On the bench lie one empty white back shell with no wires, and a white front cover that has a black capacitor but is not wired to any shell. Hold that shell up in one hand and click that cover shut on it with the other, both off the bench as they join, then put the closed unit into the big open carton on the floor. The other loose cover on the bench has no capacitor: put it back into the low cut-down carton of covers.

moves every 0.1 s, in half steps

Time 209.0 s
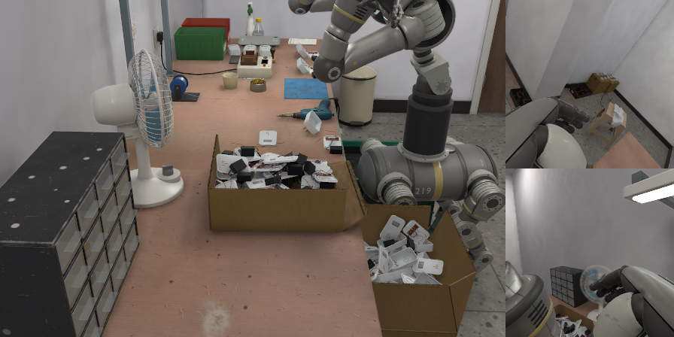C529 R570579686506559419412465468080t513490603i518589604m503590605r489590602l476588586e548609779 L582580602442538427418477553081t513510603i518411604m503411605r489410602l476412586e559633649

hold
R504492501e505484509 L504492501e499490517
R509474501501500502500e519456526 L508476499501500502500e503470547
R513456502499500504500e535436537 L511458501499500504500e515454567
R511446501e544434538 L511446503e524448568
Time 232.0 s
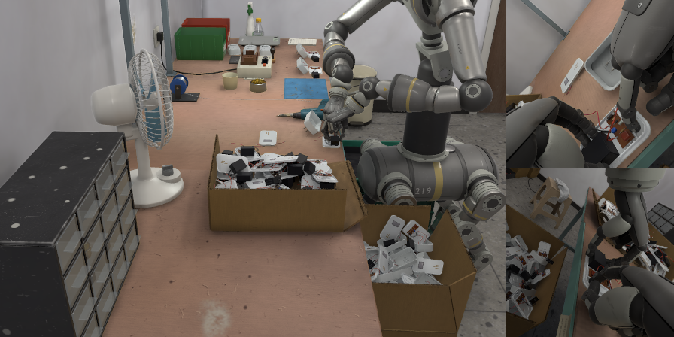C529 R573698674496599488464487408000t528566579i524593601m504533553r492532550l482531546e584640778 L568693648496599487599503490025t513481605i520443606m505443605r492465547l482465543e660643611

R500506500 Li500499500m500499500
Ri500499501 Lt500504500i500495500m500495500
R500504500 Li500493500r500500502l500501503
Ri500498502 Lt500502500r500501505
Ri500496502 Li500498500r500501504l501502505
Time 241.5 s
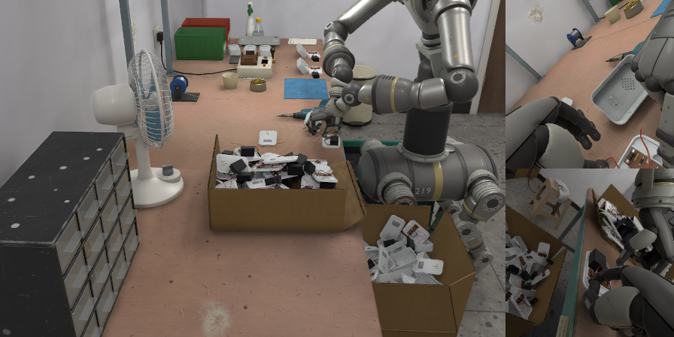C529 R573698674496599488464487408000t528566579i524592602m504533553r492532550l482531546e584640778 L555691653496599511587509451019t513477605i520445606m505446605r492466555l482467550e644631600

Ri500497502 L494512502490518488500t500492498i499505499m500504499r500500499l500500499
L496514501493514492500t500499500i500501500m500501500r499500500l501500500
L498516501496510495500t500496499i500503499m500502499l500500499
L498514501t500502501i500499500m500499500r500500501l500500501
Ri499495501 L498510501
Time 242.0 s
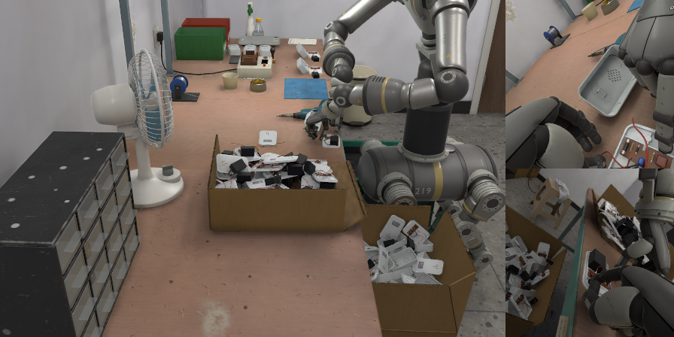C529 R573698674496599488464487408000t528566579i524592603m504533553r492532550l482531546e584640778 L555695653504600506581500441011t513472604i520449605m505449604r491466555l482467550e638632601

L500508500i500498501
Ri499496501
R501504502i500497501 Ll500500499
Lm500499501
R500506500i500497501 Lt500502501
R500506500
Lt500500501i500502500m500502500
Ri500498501 Lt500496500i500506500m500505500
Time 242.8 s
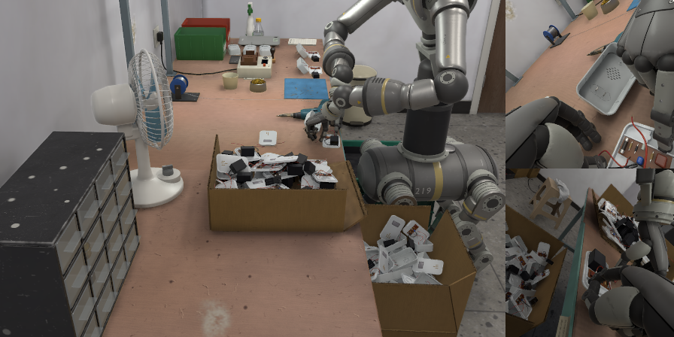C529 R573698674496599488464487408000t528566579i524592602m504533553r492532550l482531546e584640778 L555695653504600506581500441013t512473605i520447606m505447606r492466556l482467550e638632602

Lt500494500m500506500
Lt500494500i500506500m500505500
Lt500494500i500506500m500506500
Lt500495500i500506500m500505500
Ri499497501 Lt500497499i500503499m500501499
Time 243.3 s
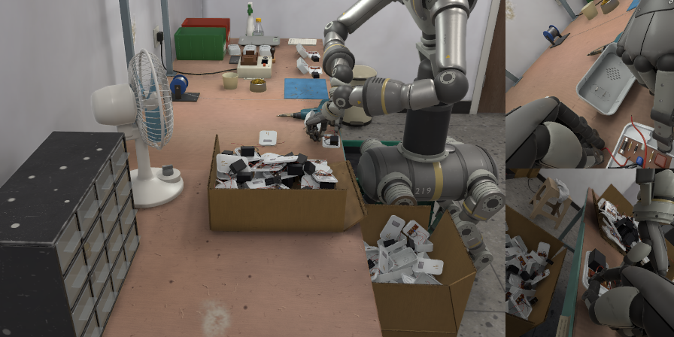C529 R573698674496599488464487408000t528566579i524592602m504533553r492532550l482531546e584640778 L555695653503600506581500441000t512465605i520456606m505455606r492466556l482467550e638632602

Lt501493497i499505498m500503498r500500499
Lt501491496i499504498m500504498r500500498l501500498
Lt501492497r500500497
hold
Lt502491497r500500498l500500498
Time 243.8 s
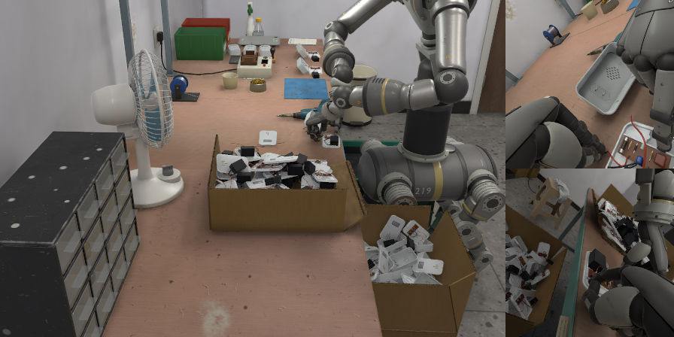C529 R573698674496599488464487408000t528566579i524592602m504533553r492532550l482531546e584640778 L555696653504600506581500441000t511463604i519461604m505456605r492466553l483467548e638632602

L500498500t502490497i499502499m500504498r500500498
L500494500t503489496m500505498r500500498l500500498
Ri500497501 L499488498r500500498l500499498
L497482497500498500500r500499498
L494480494500494500500t503491497i500501500m499504498
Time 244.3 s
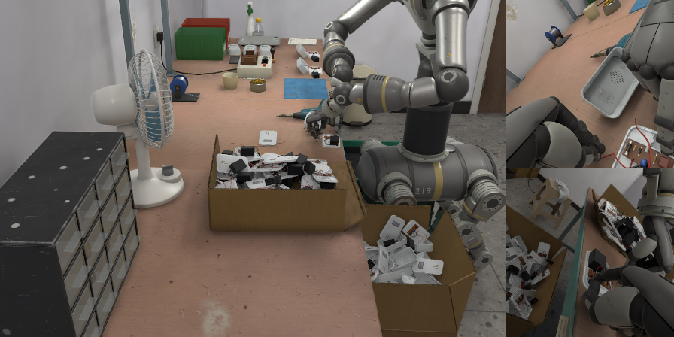C529 R573698674496599488464487408000t528566579i524592602m504533553r492532550l482531546e584640778 L555692653504600506581500442000t511462604i519461604m506456605r492466550l482466545e638631601

L492482488503490503500t502499499i501495501m500499499r500500501l500500501
L488486483504486505500t502510500i502488501m500491500r500502503l501502503
L487492479504482505500t501515500i501485501m500488500r500501505l500501505
L485496480504482505500t501514501i501488500
L489500485504488505500i500492499r500499503
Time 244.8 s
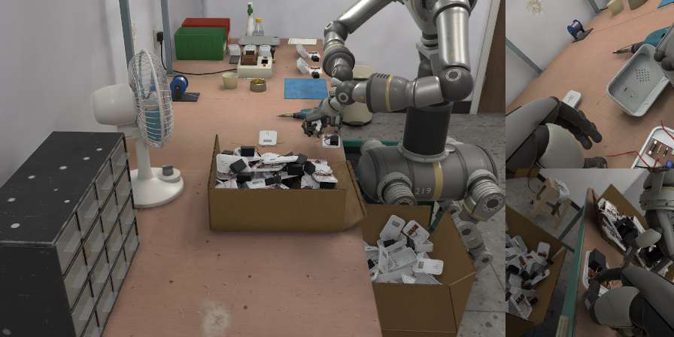C529 R573698674496599488464487408000t528566579i524592602m504533553r492532550l482531546e584640778 L551689648498600509589506454018t513476604i521446606m505445605r492467555l482467550e641630600

L493500490501492504500
Li499498500
L500500500
hold
hold
L500502500500504500500t500496500i500504500m500503500
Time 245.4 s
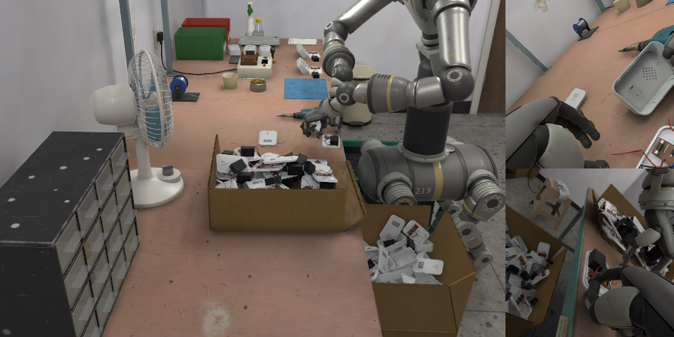C529 R573698674496599488464487408000t528566579i524592602m504533553r492532550l482531546e584640778 L551690647497600509589507456022t513478605i520443606m505444605r492466556l482467550e641630600

L501502502498510501500t500496499i500502499m500501499
L502504506496518499500t500491498i500505499m500504499r500500498l500500499
L504506507496526499500t500499500i500502500m500502500r499500500l501500500
L502506506496530499500t500497499i500502500m500502500
L502508508494530500500t500503501i500500501m500500501r500500501l500500501
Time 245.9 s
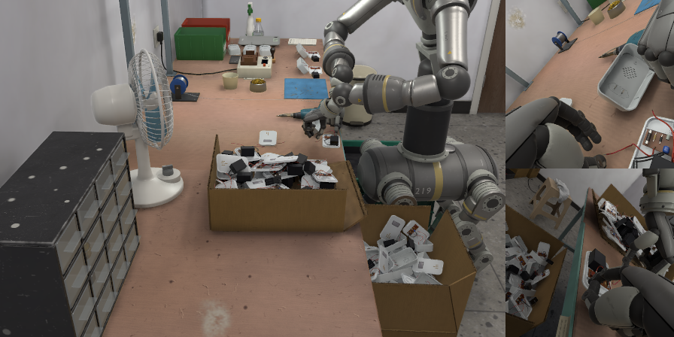C529 R573698674496599488464487408000t528566579i524592602m504533553r492532550l482531546e584640778 L551691649498600506578505437011t513472604i520448605m505447605r491466555l482467550e638629599

L505508509494532500500
L504508507493532498500t500502501i500499500
L502506506494528500500
L502510506496524499500
L504512505497516499500
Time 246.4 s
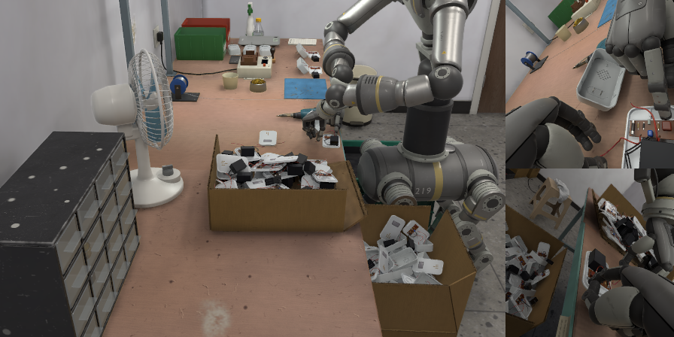C529 R573698674496599488464487408000t528566579i524592602m504533553r492532550l482531546e584640778 L552693650500600501559501419014t513474605i520447605m505447605r492466556l482467550e633629600

L501512502498508501500
L500512500
L500512500
L500510500
Ri500498501 L500506500
hold
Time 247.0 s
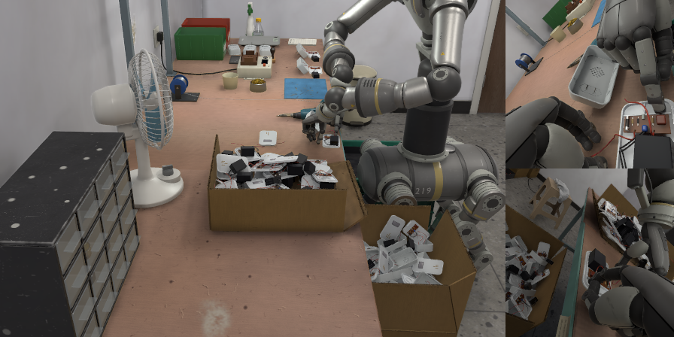C529 R573698674496599488464487408000t528566579i524593602m504533553r492532550l482531546e584640778 L553696651499600500557500418014t513474605i520447605m505447605r492466556l482467550e633630601

hold
L499502498507500502500
L501500497513502506500
L503496495519502513500
Ri499497501 L503492495524504515500t499500500
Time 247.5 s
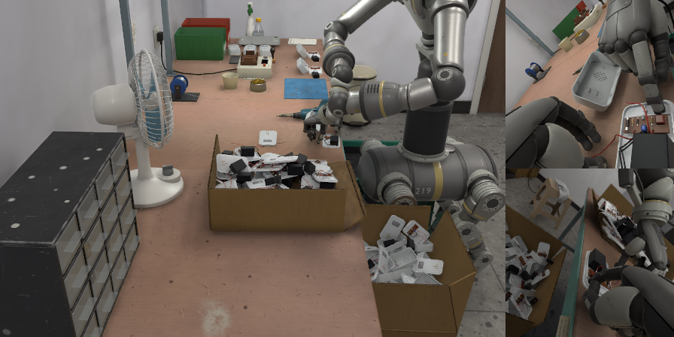C529 R573698674496599488464487408000t528566579i524593602m504533553r492532550l482531546e584640778 L553695650493599511555513418014t513474605i520447605m505447605r492466556l482467550e635630601

R501504502 L502494493526504517500
L500498494526504517500
L500500494526504517500
L498500494526504517500
Ri500496501 L498500494526506515500
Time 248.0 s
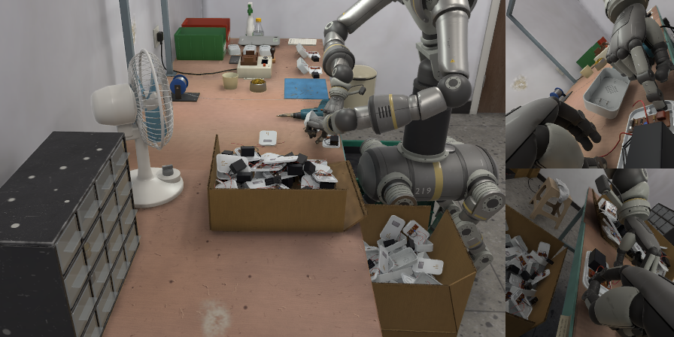C529 R573698674496599488464487408000t528566579i524593602m504533553r492532550l482531546e584640778 L552694649479591536548542423015t512474605i520447605m505447605r492466556l482467550e642636604

L498500494524506515500e508528525
L499502498519504513500
L498502501514502510500
R500506500 L497502503508500506500
L496502508
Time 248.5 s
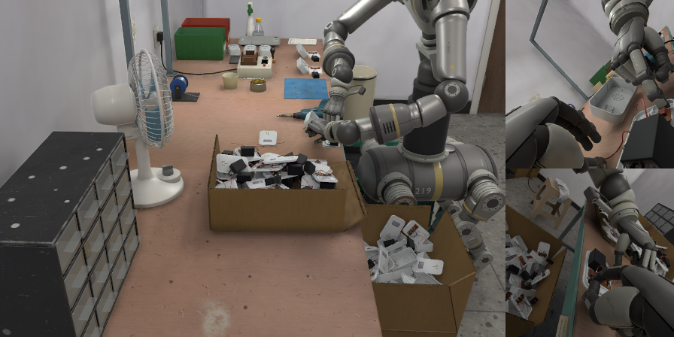C529 R573698674496599488464487408000t528566579i524592602m504533553r492532550l482531546e584640777 L552694650471583548541556428015t512474605i520447605m505447605r492466556l482467550e643643610

L494502508
L494500508
L496500508500502500500
Ri499496501 L498498507
L499496509503504501500
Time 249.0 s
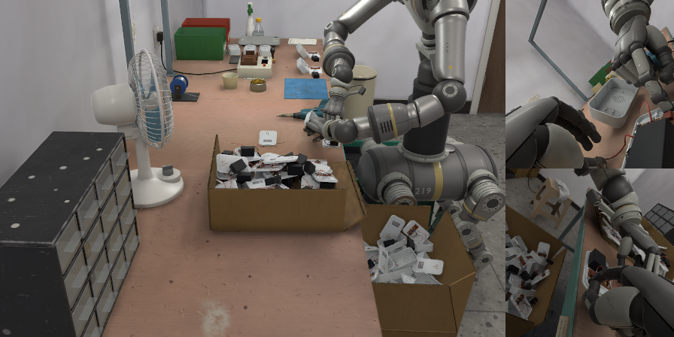C529 R573698674496599488464487408000t528566579i524592601m504533553r492532550l482531546e584640778 L551693652472583549540556428014t512474605i520447605m505447605r492466556l482467550e642643611

Ri499495502 L499494509504504501500
L501492508504504501500
L501490508505506503500
Ri500496502 L500490506505506503500
L502490506504504501500
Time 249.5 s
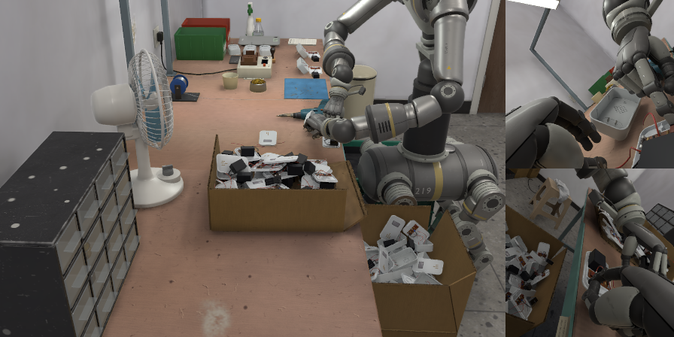C529 R573698674496599488464487408000t528566579i524592602m504533553r492532550l482531546e584640778 L551691655473580554536560429014t512474605i520447605m505447605r492466556l482467550e641644612

L501492504503502501500
L503494501503502501500
Ri499497501 L501496502
hold
hold
hold
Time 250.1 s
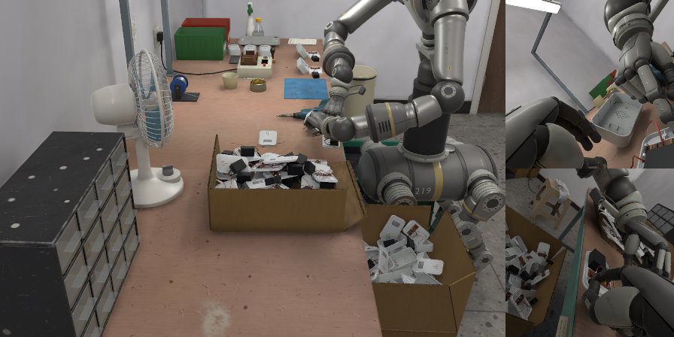C529 R573698674496599488464487408000t528566579i524592602m504533553r492532550l482531546e584640778 L551689655473579556535562429014t512474605i520447605m505447605r492466556l482467550e641644612

L499502498495496497500
L499502496489490493500
L496502495484484488500
Ri500497501 L496504495479478488500
L496504495479476486500e505460463
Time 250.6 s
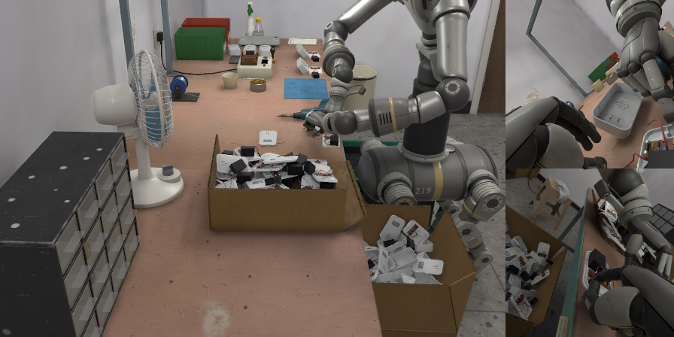C529 R573698674496599488464487408000t528566579i524592602m504533553r492532550l482531546e584640778 L551690654474587542547550427014t512474605i520447605m505447605r492466556l482467550e643640607

L496502495478476484500
L494502496478478484500
L497502497480478483500
L499502496482476483500
L499502498483476480500
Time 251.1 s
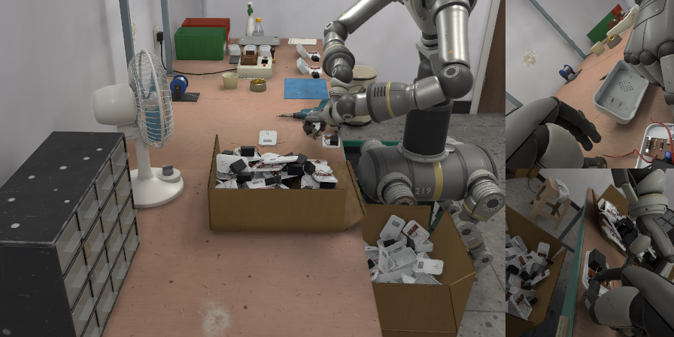C529 R573698674496599488464487408000t528566579i524592602m504533553r492532550l482531546e584640778 L550691652481596519569527433014t512474605i520447605m505447605r492466556l482467550e639626597

L497504499485478480500
L495504497485476480500
L495504497483476480500
L497506497484478482500
L497508497489482485500
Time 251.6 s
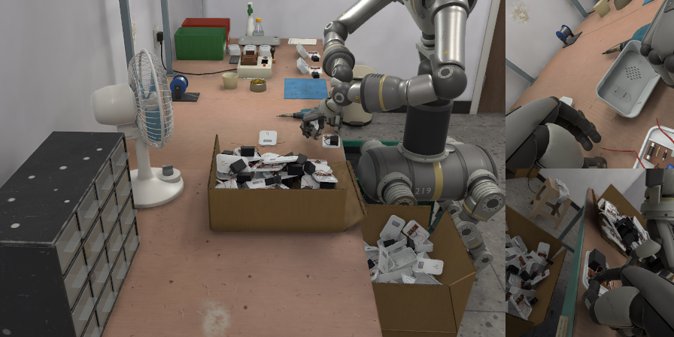C529 R573698674496599488464487408000t528566579i524592602m504533553r492532550l482531546e584640778 L550692651497600502585503447014t512474605i520447605m505447605r492466556l482467550e635629600

L499512498492488488500
L500512500496494493500
L500510500496496495500
L500506500
hold
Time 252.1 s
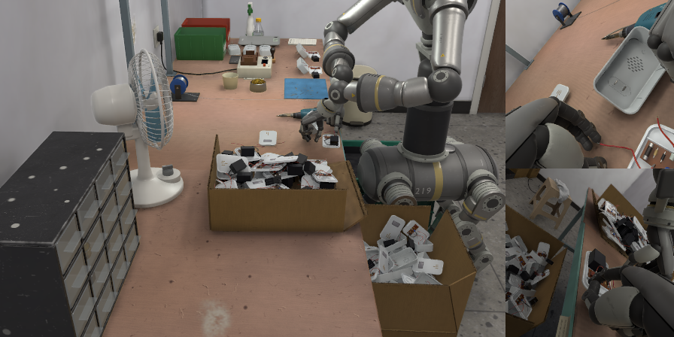C529 R573698674496599488464487408000t528566579i524592602m504533553r492532550l482531546e584640778 L550695651504600497588495453014t512474605i520447605m505447605r492466556l482467550e634632602

L500502500
Ri499497501
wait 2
L503502501
L504502501499500498500
L509502501499500496500
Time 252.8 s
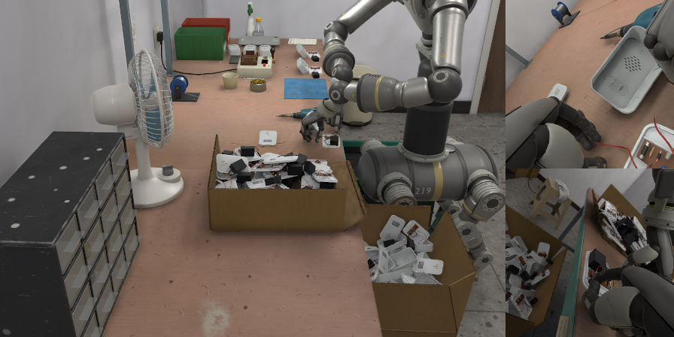C529 R573698674496599488464487408000t528566579i524592602m504533553r492532550l482531546e584640778 L551695651505600497588494453014t512474605i520447605m505447605r492466556l482467550e634632602

L509500501498500494500
L509500503496500495500
L509496503496500495500
L509494501498500494500
L506490500499500496500
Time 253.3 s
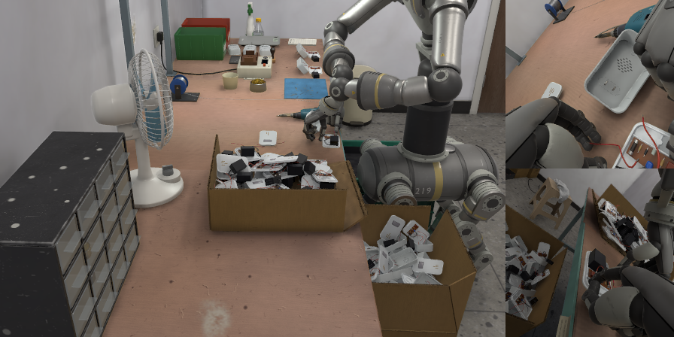C529 R573698674496599488464487408000t528566579i524592602m504533553r492532550l482531546e584640778 L554694651510599494588488453014t512474605i520447605m505447605r492466556l482467550e634631602

L505490503499500496500
Ri500497501 L505490503
L504490501499500498500
L506490500
L506490500
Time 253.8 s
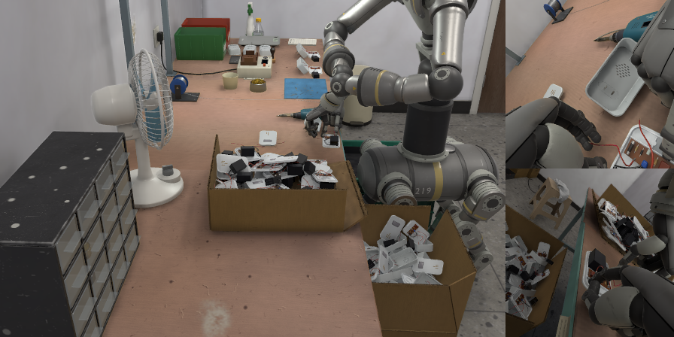C529 R573698674496599488464487408000t528566579i524592602m504533553r492532550l482531546e584640778 L555691652512599494587486453014t512474605i520447605m505447605r492466556l482467550e634630601

L507490502
L504492501
L503496501
hold
L500500500
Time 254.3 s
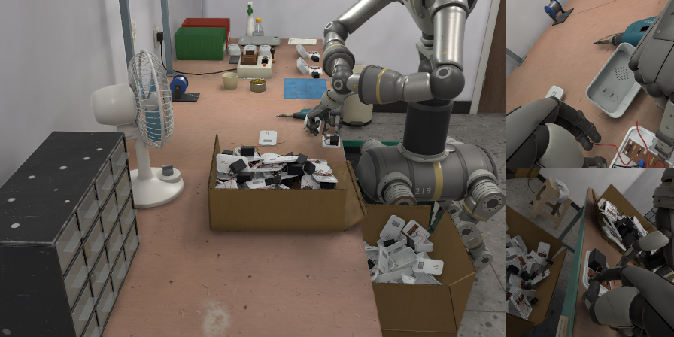C529 R573698674496599488464487408000t528566579i524592602m504533553r492532550l482531546e584640778 L556690652512599494587486454014t512474605i520447605m505447605r492466556l482467550e634629600

hold
hold
Ri500496502 L497498505500502500500
L495496510498504501500
L495498510497510505500
L497500509499518509500
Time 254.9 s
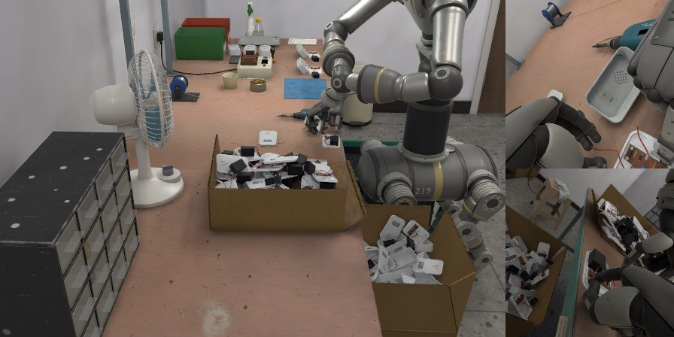C529 R573698674496599488464487408000t528566579i524592602m504533553r492532550l482531546e584640778 L556689654510599492586487450014t512474605i520447605m505447605r492466556l482467550e633629600

Ri499497501 L497502505497524511500
L499502503496528514500
L502502499495530516500
L504504499495532516500
L503504501497532516500
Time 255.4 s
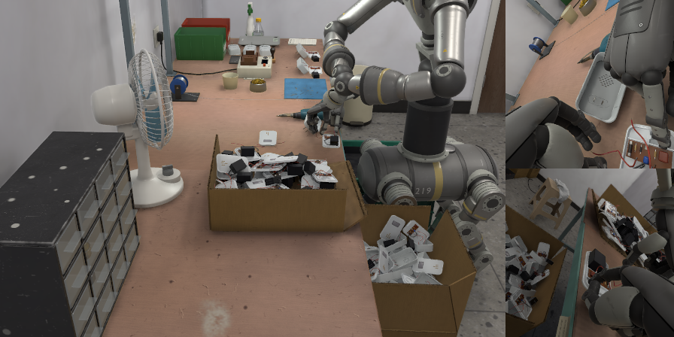C529 R573698674496599488464487408000t528566579i524592602m504533553r492532550l482531546e584640778 L555690655494599487570495429014t512474605i520447605m505447605r492466556l482467550e634626598

L501504502497530516500
Ri500497501 L502506499496528514500
L502508499495524512500
L500510500498514507500
L500514500499506503500
